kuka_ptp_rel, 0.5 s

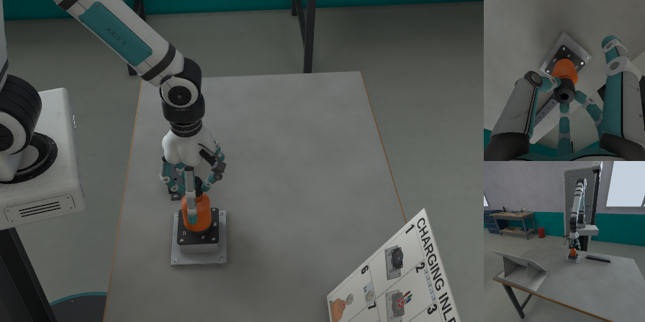R joints 15 2 140 0 38 -163, 379 -83 177, 0 0 -100, -85 52 0, 32, tips 0 -23 146, 89 -29 145, 15 20 146, -14 20 146, -90 -29 145. Torso joints 705. Base. Camera 262 -932 1035, 18 70 -69, 96 -28 -3

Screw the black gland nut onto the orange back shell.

PTP_REL {A1 0.00, A2 1.81, A3 0.21, A4 0.01, A5 -2.02, A6 -0.01}
GRIP(17.4)
